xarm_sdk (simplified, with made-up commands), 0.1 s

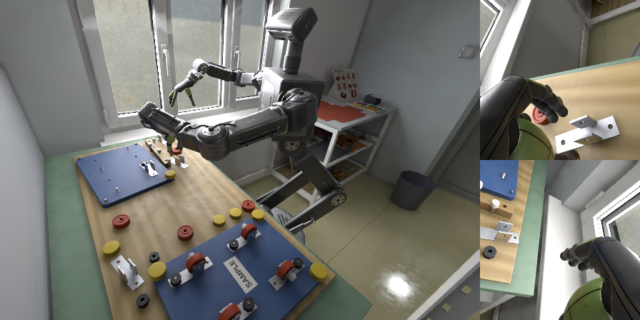R 480 -338 175, -1 0 -100, 99 16 -1, 96, tips 15 -12 123, 21 106 124, 4 106 125, -13 107 122, -28 104 102. L 488 25 86, 1 0 -100, 48 88 0, 42, tips 15 -18 124, 23 -75 125, 6 -76 125, -10 -40 66, -22 -39 59. Base. Camera 364 882 565, -16 -84 -52, -99 14 8
right.set_servo_cartesian([480.2, -337.6, 175.4, -179.7, 0.0, 99.4])
right.set_gripper_position(850)
right.move_thumb(15.0, -12.1, 123.1)
right.move_index(21.1, 105.7, 124.2)
right.move_middle(4.0, 106.4, 125.3)
right.move_ring(-12.5, 106.7, 121.6)
right.move_little(-28.2, 104.4, 102.2)
left.set_servo_cartesian([488.4, 25.2, 85.6, 179.9, 0.3, 151.6])
left.set_gripper_position(372)
left.move_thumb(15.0, -18.5, 123.9)
left.move_index(23.3, -75.3, 125.1)
left.move_middle(5.9, -75.8, 125.1)
left.move_ring(-9.9, -39.9, 65.9)
left.move_little(-21.6, -38.7, 59.1)
base.move(0.0, 0.0, 0.0)

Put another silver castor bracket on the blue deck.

right.set_servo_cartesian([480.1, -337.5, 175.3, -179.7, 0.0, 99.4])
right.move_thumb(14.9, -12.0, 123.1)
right.move_index(21.1, 105.6, 124.2)
right.move_ring(-12.6, 106.7, 121.6)
right.move_little(-28.2, 104.3, 102.2)
left.set_servo_cartesian([479.9, 23.3, 85.5, 179.9, 0.2, 144.7])
left.set_gripper_position(373)
left.move_thumb(14.9, -18.4, 123.9)
left.move_middle(5.9, -75.9, 125.0)
left.move_ring(-9.9, -39.9, 65.8)
left.move_little(-21.4, -38.7, 59.1)
base.move(0.0, 0.1, 0.0)
